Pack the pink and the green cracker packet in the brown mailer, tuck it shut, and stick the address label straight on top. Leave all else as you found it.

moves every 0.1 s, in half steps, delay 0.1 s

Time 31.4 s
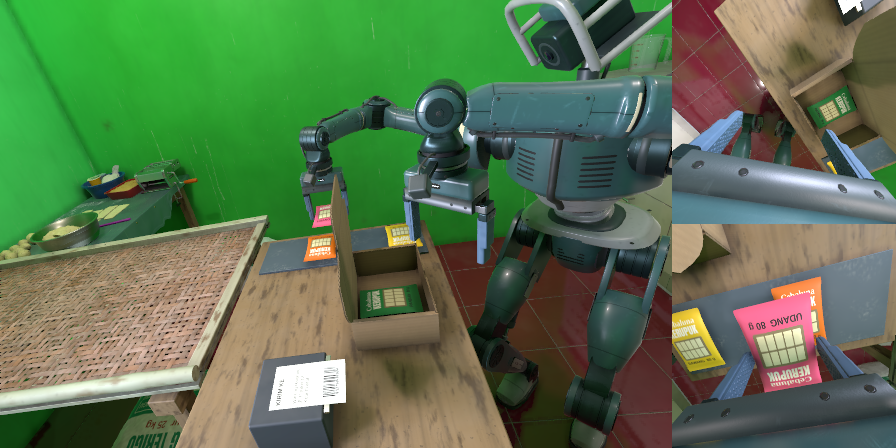C528 R475607468498600500400498504086e520557528 L529581367500600500433500574110e600537347

R605494483500516498500
R603494472500530498500
R599496460500544498500
R590496444502552498500
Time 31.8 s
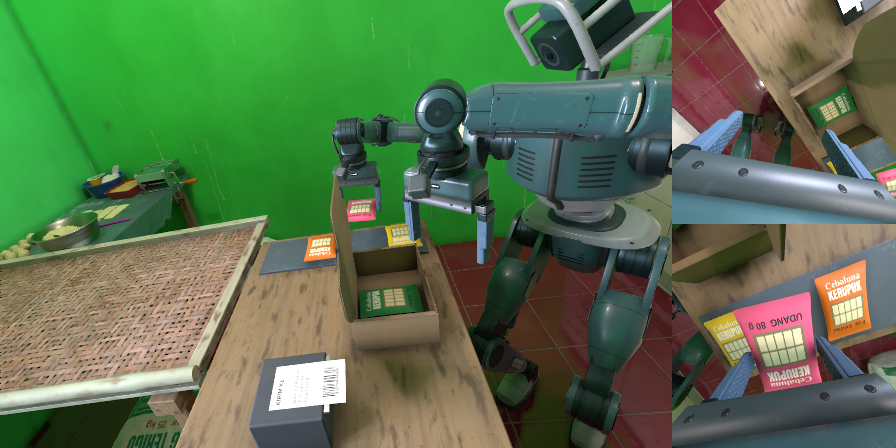C528 R500605463498600500402498520086e522572532 L529581367500600500433500574110e600537347

R577498430499556496500
R554500415499564496500e491342424
R527502402500568498500
R504502394500568498500
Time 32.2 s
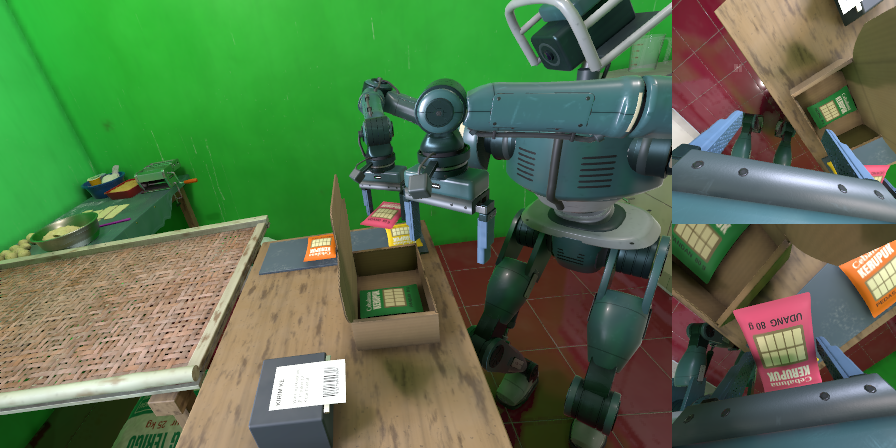C528 R513605450498600501416498555086e521543524 L529581367500600500433500574110e600537347

R488502388498566498500
R480504388496562499500
R478504388498562500500e474486387
R479504390498560500500e466516398
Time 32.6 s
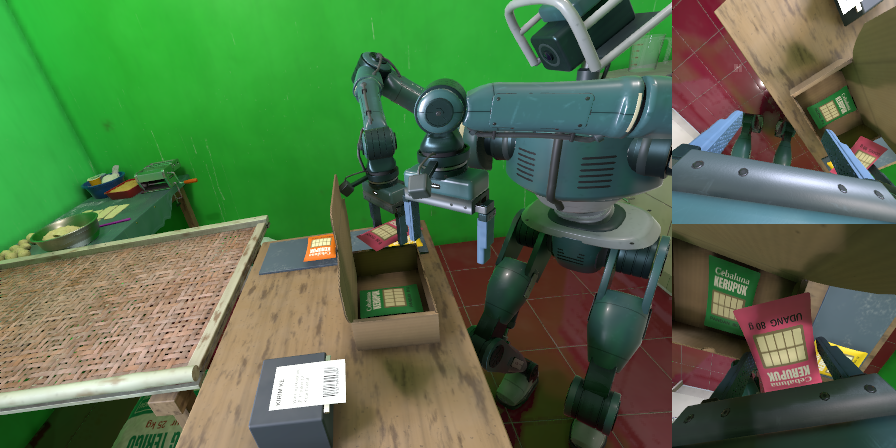C528 R511605427499600501451499587086e518524497 L529581367500600500433500574110e600537347

R480506396498558500500e468530408
R484504411498550500500e473534426
R487504429498538498500e483526440
R492504453498526498500e495514458
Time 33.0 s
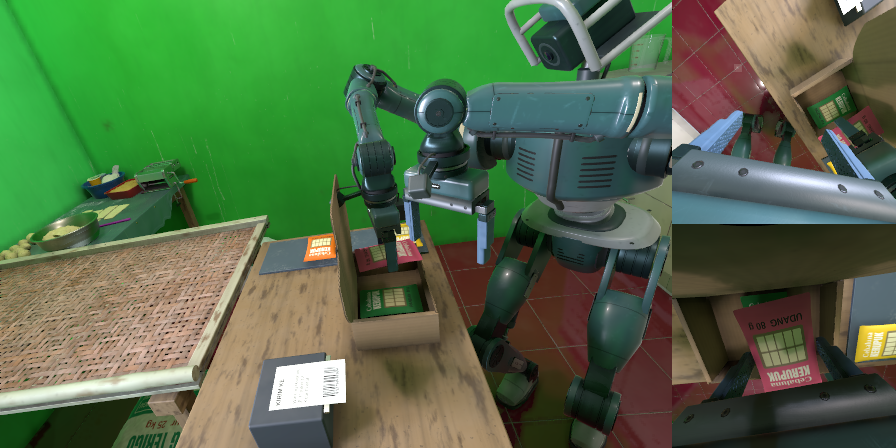C528 R507606404499600501494499600086e512529477 L529581367500600500433500574110e600537347

R495502472498514500500e500506476
R498500488498506500500
hold
hold
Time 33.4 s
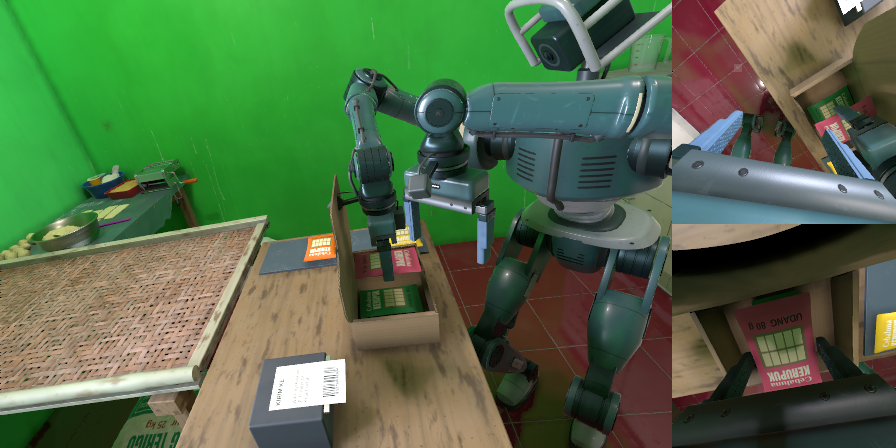C528 R506606399500600500504500600086e511531471 L529581367500600500433500574110e600537347

R497516496
R495536495
R495554497e486526488
R498562498e482534491
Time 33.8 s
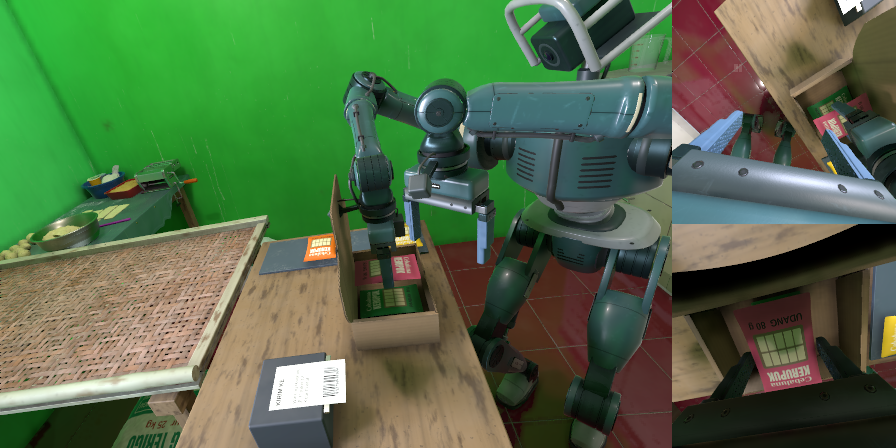C528 R505611398500600500504500600086e510532470 L529581367500600500433500574110e600537347

R500556500
R500544500
R500532500
R500524500500500500513
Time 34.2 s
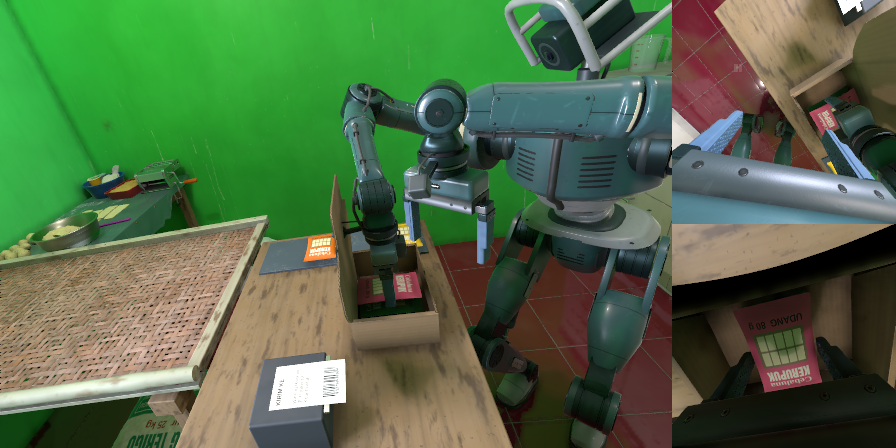C528 R505623398500600500504500600086e507538467 L529581367500600500433500574110e600537347

R500514500
hold
hold
hold
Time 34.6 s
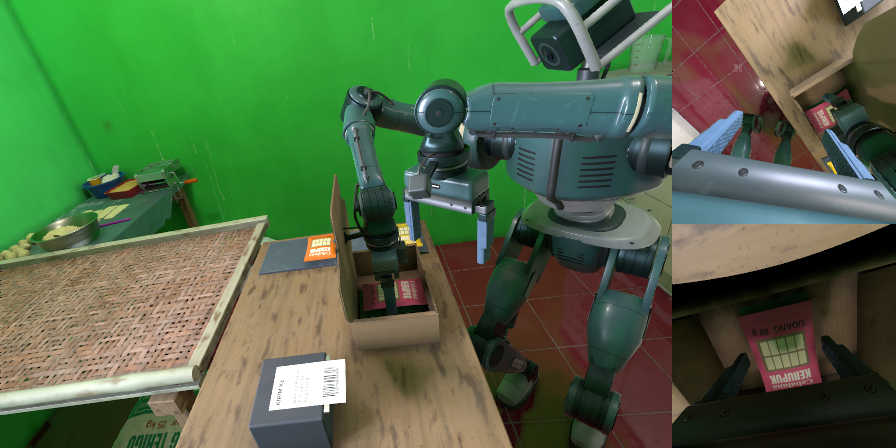C528 R505625398500600500504500600099e507539467 L529581367500600500433500574110e600537347

hold
R500498500 L500498500
R500490500e497496505 L500490500e500490500
R500478500e497486505 L500478500e500478500
R500470500e498470500 L500468500e500468500
R500462500e500460500 L500462500e500462500
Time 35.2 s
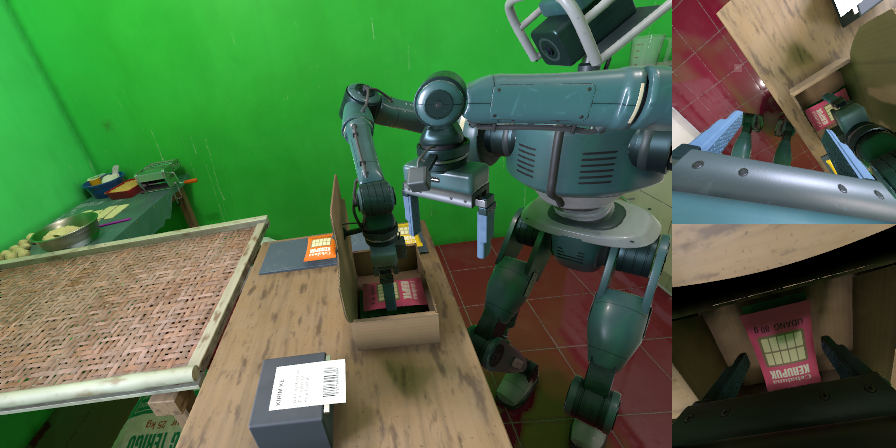C528 R505622398500600500504500600099e507538467 L529577367500600500433500574110e600534347

R500452500e502454502 L500452500e500456502
R500450500e503454504 L500450502e500456502
R500452500e500456502 L500452500e500456502
R500456500e500458500 L500458500e500458500
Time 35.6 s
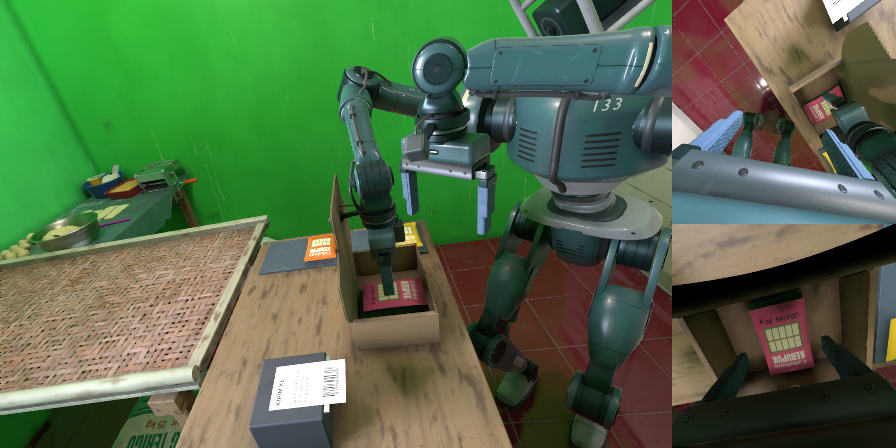C528 R505612398500600500504500600099e507529467 L529567368500600500433500574110e600525348

R500460500e500460500 L500460500e500460500
R500462500e500462500 L500462500e500462500
R500464500e500462500 L500462500e500462500
R500460500e500460500 L500460500e500460500
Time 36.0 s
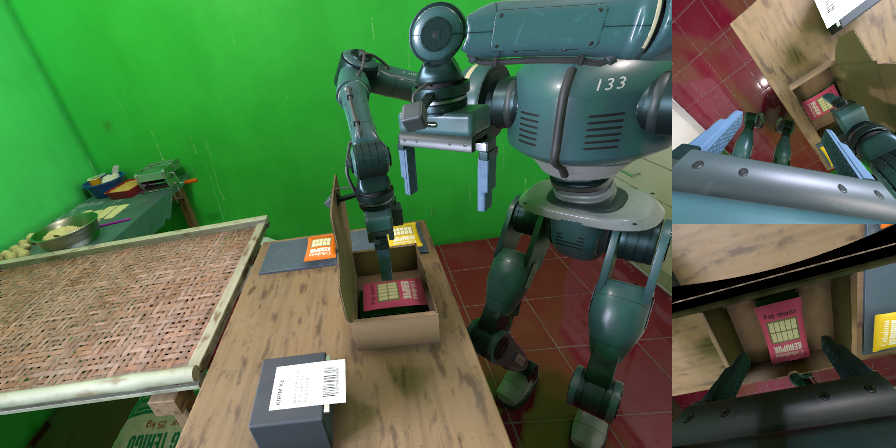C528 R505603398500600500504500600099e507520467 L529558367500600500433500574110e600517348

R500460500e500460500 L500462500e500460500
R500462500e500462500 L500464500e500462500
R500466500e500464500 L500464500e500464500
R500462500e500462500 L500460498e500462500
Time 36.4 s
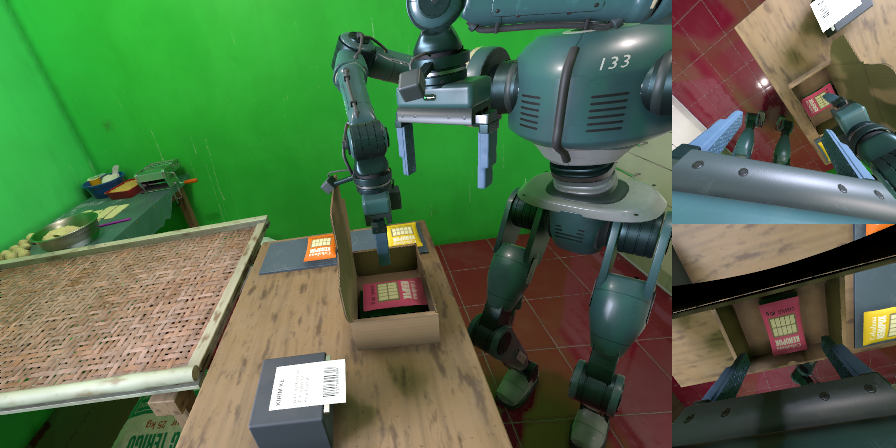C528 R505594398500600500504500600099e507511467 L529550367500600500433500574110e600508348

R500462500e500462500 L500462498e500462500
R500462500e500462500 L500462500e500462500
R500464500e500462500 L500462500e500462500
R500464500e500462500 L500464500e500462500
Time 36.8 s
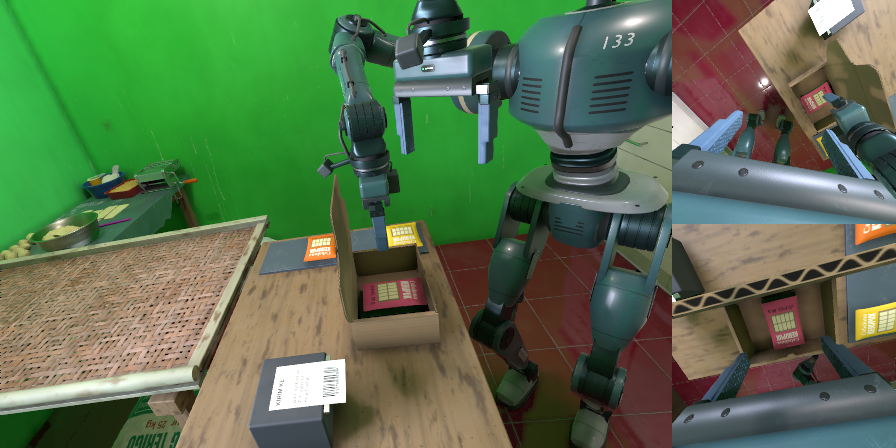C528 R505586398500600500504500600099e507503467 L529541367500600500433500574110e600500348

R500464500e500464500 L500464500e500464500
R500464500e500464500 L500464500e500464500
R500464500e500464500 L500464500e500464500
R500466500e498464500 L500466500e500464498
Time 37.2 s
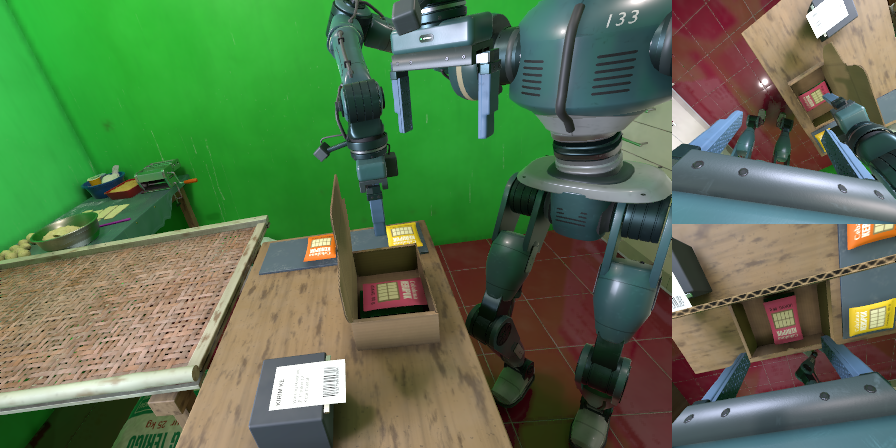C528 R505578398500600500504500600099e507495467 L529533367500600500433500574110e600492348

R500470500e498464498 L500470500e499464496
R500480500e498472498 L500480500e499472496
R500492500e500486498 L500492500
hold
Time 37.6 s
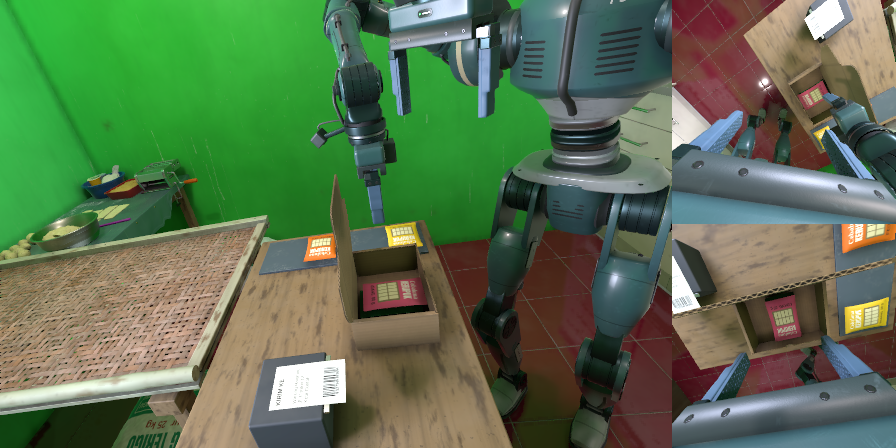C528 R505573398500600500504500600099e507488467 L529528367500600500433500574110e600484347

R500498498
hold
hold
hold
B500502496
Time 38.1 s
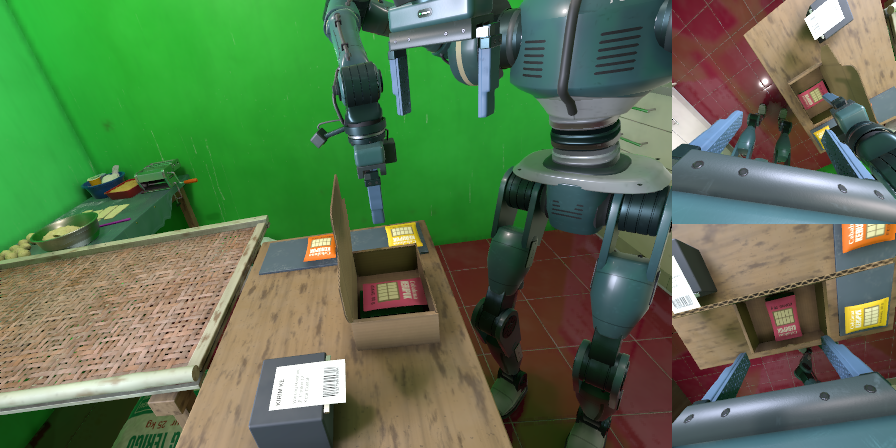C528 R505573398500600500504500600099e507488467 L529528367500600500433500574110e600484347

B501506487
B502512476
B502517465
B503522455
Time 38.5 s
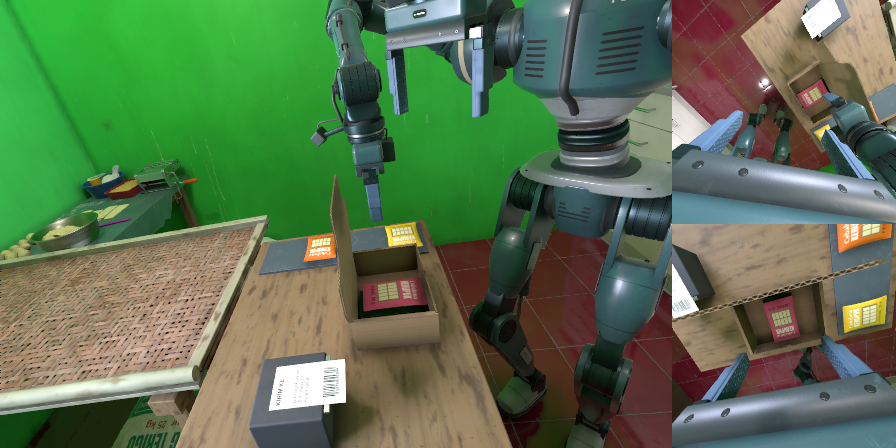C528 R505573400500600500508500600099e509487469 L528528369500600500436500576110e598484346

B504526447
B505530440
R500500500 B505532433
B505534429
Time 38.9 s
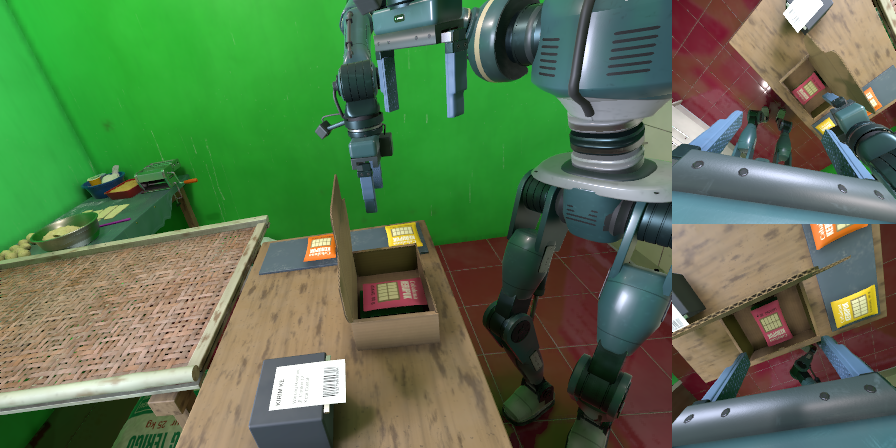C528 R505573410500600500523500597099e520488477 L523528375500600500448500586110e589484342

B506535426
B506536425
B506536426
B506535429
